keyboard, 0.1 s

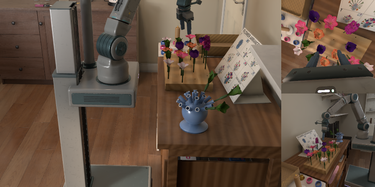R 253 625 2029, 13 98 17, 41 11 -91, 61. Base. Camera 889, 0 45 89, 100 0 0

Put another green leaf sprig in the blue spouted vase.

> a4 f7 w22 k1 q1
